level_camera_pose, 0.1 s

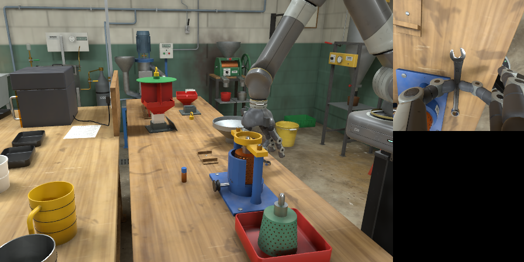R 216 423 1053, 0 100 0, 93 0 36, 5, tips 0 -18 159, 30 96 176, 0 11 160, -30 95 176. Camera 486, 0 30 95, 100 0 0
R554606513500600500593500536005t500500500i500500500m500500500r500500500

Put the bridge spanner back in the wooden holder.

R552606515500600500587500550000t500504498m500492495
